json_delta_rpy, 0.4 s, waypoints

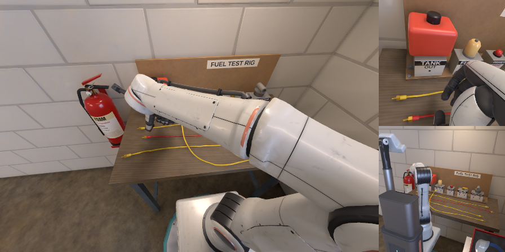R 459 247 965, 6 33 -94, 84 -53 -13, 12, tips 24 43 155, 25 91 157, 9 61 105, -14 57 93, -30 56 85. Base. Camera 19 146 1408, 68 -9 -73, -14 -99 0

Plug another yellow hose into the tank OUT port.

{"arm": {"position": {"x": -43.0, "y": 58.9, "z": -12.5}, "rotation": {"roll": -0.6, "pitch": -1.0, "yaw": 24.3}, "thumb": {"thumb_x": 0.1, "thumb_y": 0.1, "thumb_z": 0.0}, "index": {"index_x": -0.1, "index_y": 0.2, "index_z": -0.3}, "middle": {"middle_x": -0.1, "middle_y": 0.3, "middle_z": 0.4}, "ring": {"ring_x": -0.1, "ring_y": 0.0, "ring_z": -0.7}, "little": {"little_x": 0.5, "little_y": 0.1, "little_z": 0.0}}}
